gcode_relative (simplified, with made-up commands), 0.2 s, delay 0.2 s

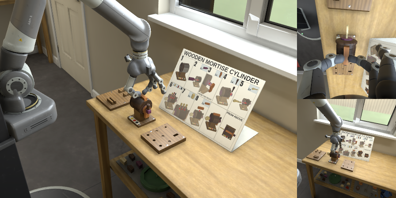R 466 -255 934, 2 -2 -100, 98 -21 2, 8, tips 0 -18 159, 30 95 176, 0 14 161, -30 95 176. Camera -364 -1014 1597, 64 56 -52, 66 -75 0

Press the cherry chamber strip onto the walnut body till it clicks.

G91 G1 X0.0 Y-0.2 Z14.6 A0.0 B0.0 C0.0 S19.6
M100 (thumb) 0.0 -7.1 0.0
M100 (index) 0.0 7.1 -3.5
M100 (middle) 0.0 7.1 0.0
M100 (ring) 0.0 6.4 -3.4
